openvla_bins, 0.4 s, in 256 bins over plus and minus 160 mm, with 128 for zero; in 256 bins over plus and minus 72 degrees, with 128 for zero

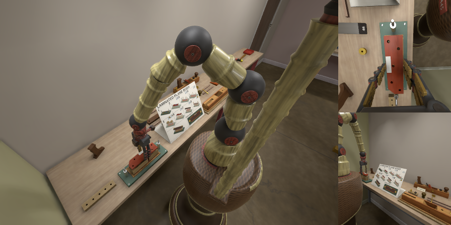R -152 239 912, -2 72 70, 73 49 -48, 53. Base. Camera 914, 2 -72 -69

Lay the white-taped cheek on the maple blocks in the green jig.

128 134 133 128 128 128 84 128 128 128
